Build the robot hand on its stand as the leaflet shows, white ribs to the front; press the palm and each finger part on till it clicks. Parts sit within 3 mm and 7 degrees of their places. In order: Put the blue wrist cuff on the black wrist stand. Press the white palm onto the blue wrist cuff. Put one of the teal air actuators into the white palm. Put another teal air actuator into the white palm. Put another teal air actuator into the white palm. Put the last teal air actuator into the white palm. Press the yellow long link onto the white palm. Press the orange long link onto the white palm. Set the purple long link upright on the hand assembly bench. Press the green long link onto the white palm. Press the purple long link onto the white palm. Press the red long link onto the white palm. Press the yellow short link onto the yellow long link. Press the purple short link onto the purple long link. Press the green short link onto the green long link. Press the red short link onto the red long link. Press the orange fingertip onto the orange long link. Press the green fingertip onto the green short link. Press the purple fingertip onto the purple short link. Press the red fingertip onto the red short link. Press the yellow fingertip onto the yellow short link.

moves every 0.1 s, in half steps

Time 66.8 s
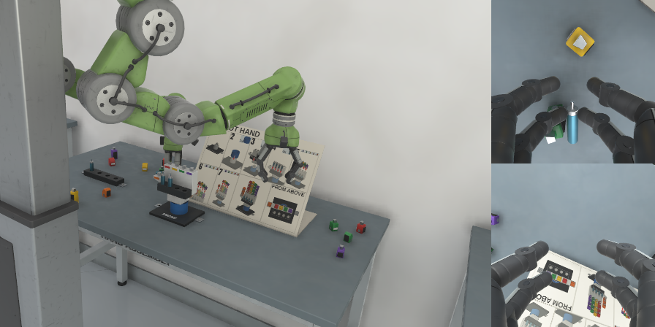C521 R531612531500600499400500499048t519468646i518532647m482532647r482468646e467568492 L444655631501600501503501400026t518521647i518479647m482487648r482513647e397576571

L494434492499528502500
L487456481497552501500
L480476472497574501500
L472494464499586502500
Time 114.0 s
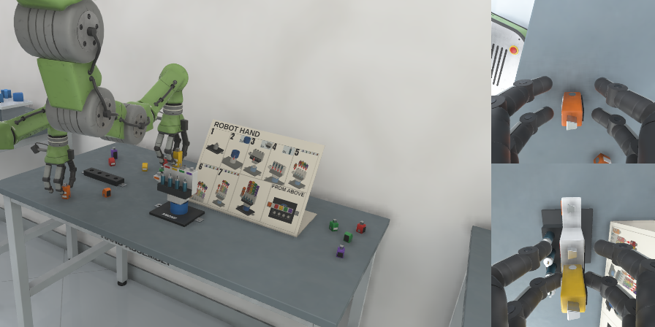C521 R452624577502600500546499589042t519471646i518529647m482517645r482482645e432576503 L359660583500600500512500599042t518529647i518471647m482471647r482529647e337594509

hold
R499482497
hold
L499498497
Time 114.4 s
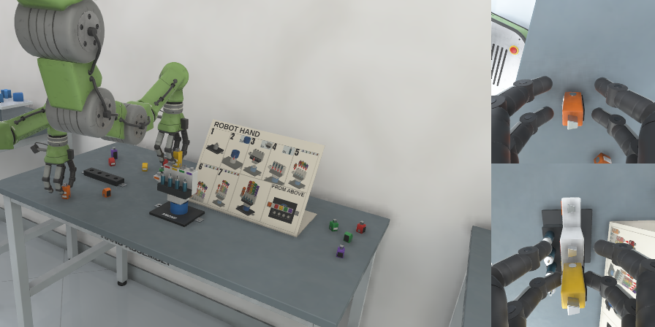C521 R452623577502600501546498589042t519471646i518529647m482518645r482481645e432576502 L359660583500600500512500599042t518529647i518471647m482471647r482529647e337594509

Lm500510500r500490500
Lm500518497r500482497
Lm500521494r500479494
Lm500520492r500480492
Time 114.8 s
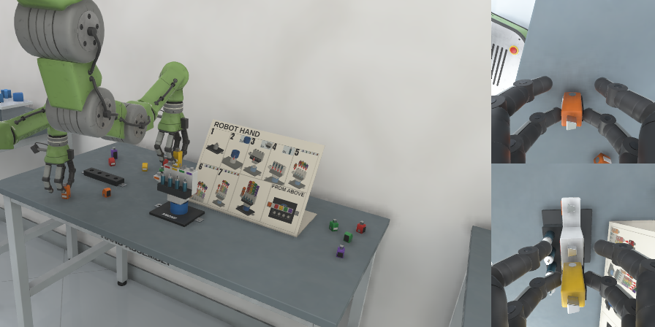C521 R452623577502600501546498589042t519471646i518529647m482518645r482481645e432576502 L359660583500600500512500599042t518529647i518471647m482482646r482518645e337594509

Lm500520491r500480491
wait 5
R499494497m500490496r500511496
R499498497m500499500r500501500
R499500496m500501500r500499500
R499502496t500501500i500499500 L499496497
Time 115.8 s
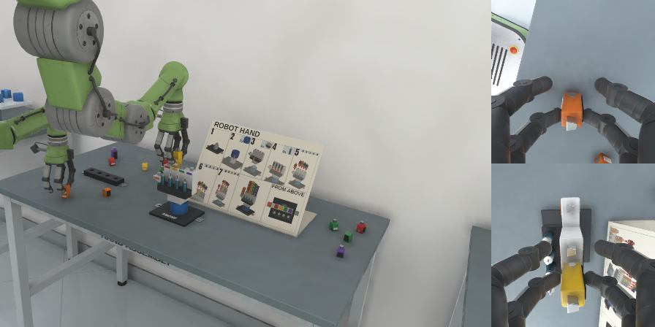C521 R452622577502600501546498589042t519471646i518529647m482519646r482479646e432576503 L359660583500600500512500599042t518529647i518471647m482483645r482517645e337594509

R499504496t500502500i500498500r500501499 L501480498
R499500497 L509460499
R499484496m500499500r500502500 L538438500500504500500
R501466496m500498500r500502500 L571428500500510500500
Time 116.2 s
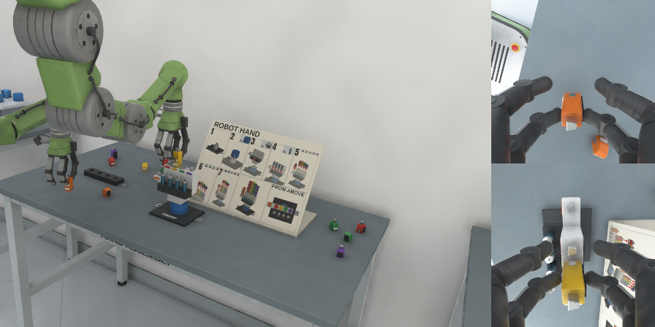C521 R452621577502600501546498589038t519473646i518527647m482520646r482480646e432575503 L364651583500600500514500599042t518529647i518471647m482483645r482517645e337592510

R501442496 L605428500500514500500
R506432494 L628434500500518500500
R528444486500496500500m500498499 L639438501498520499500
R552472475499492502500m500505500r500495500 L640442501498520499500
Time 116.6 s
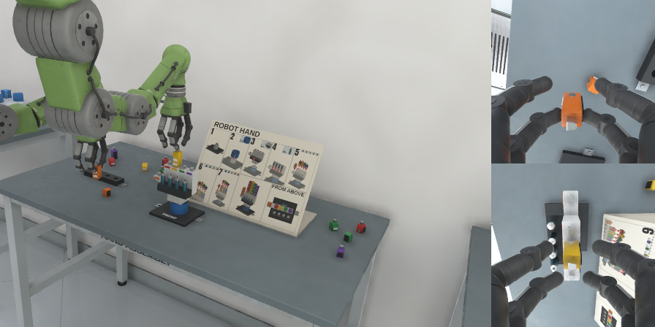C521 R455609575502600501544498590038t519473646i518527647m482518645r482481646e433570503 L389638584499600500526500597042t518529647i518471647m482483645r482517645e345587519

R582504461499486502500m500508501r500493501 L643442500498518499500
R603526449497482501500m500508501r500493501 L643442500501518498500
R609540437497480501500 L643442500501520498500
R601544421500478500500 L639448499499520497500
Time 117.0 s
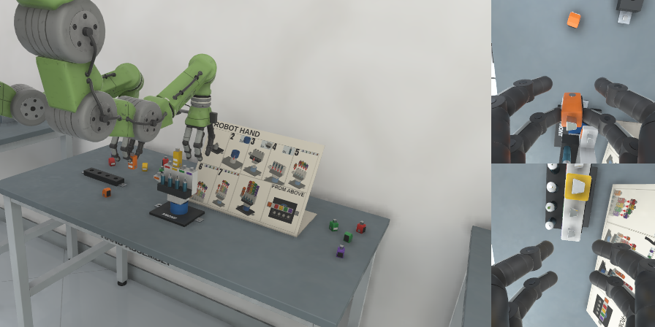C521 R476615565500600501532499595038t519473646i518527647m482526646r482474647e441571498 L419627584499600500539501592042t518529647i518471647m482483645r482517645e362578530

R585546406500478500500m500502500 L625462498499516497500
R570544394500478500500r500499500 L601482499501512498500
R553540389498478499500 L563508500
R540538395498480499500 L527524500
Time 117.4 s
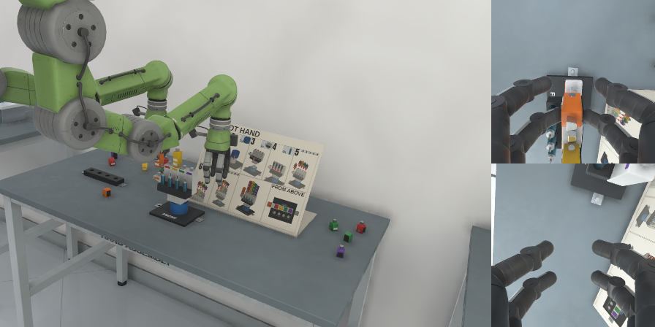C521 R490624543500600501517499599038t519473646i518527647m482527646r482473647e444578484 L437625584498600499545502589042t518529647i518471647m482483645r482517645e377569536

R526528420498488499500 L502522501
R514516450498494499500
R506506477e499496491 L496502501
Re501490498 Le499506502
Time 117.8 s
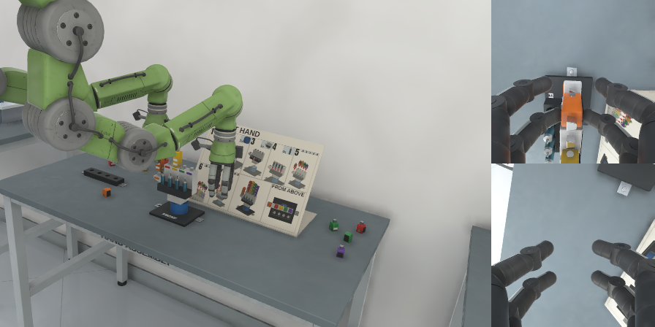C521 R493628534500600501512499599038t519473646i518527647m482527646r482473647e443581477 L437627585499600500545501589042t518529647i518471647m482483645r482517645e378570536

hold
R498500499
hold
L496504499500502500500
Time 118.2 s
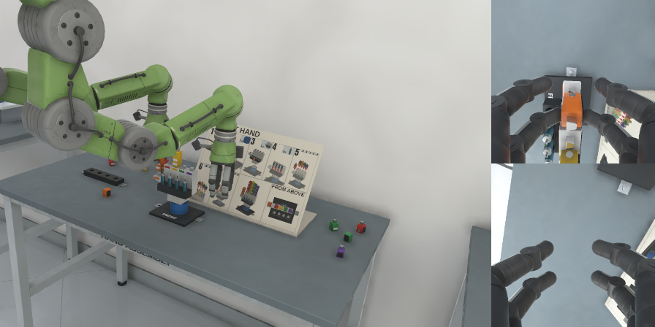C521 R493628534500600500513500599038t519473646i518527647m482527646r482473647e443580477 L437627585499600500545501589042t518529647i518471647m482483645r482517645e378571536

L494510498498504499500
L496512501
L496512501
L498512499
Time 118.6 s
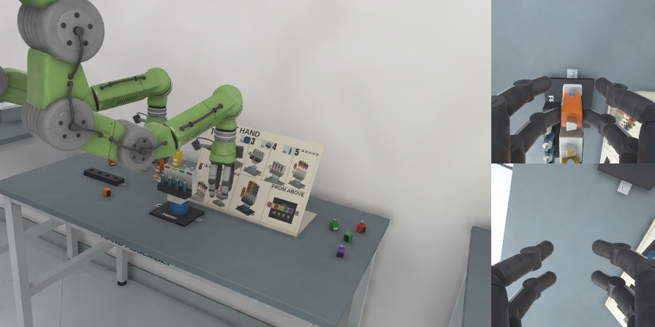C521 R493628534500600500513500599038t519473646i518527647m482527646r482473647e443580477 L437630585499600499547501588042t518529647i518471647m482483645r482517645e378572537

L498510499
L498510499
L496512499
L496516499
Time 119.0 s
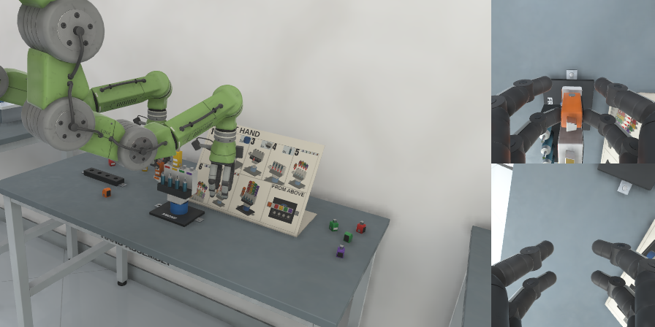C521 R493628534500600500513500599038t519473646i518527647m482527646r482473647e443580477 L437632585499600499547501588042t518529647i518471647m482483645r482517645e378572537

L496520499
L496524499
L494526498
L494526498
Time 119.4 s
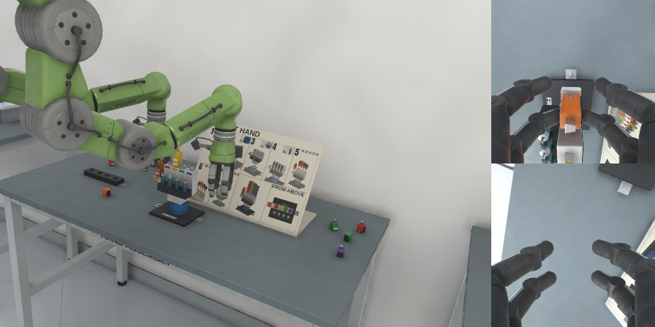C521 R493628534500600501513499599038t519473646i518527647m482527646r482473647e443580477 L437633585501600499547501588042t518529647i518471647m482483643r482516644e378573537

L495524496
L495514496
L495504496
L495494496
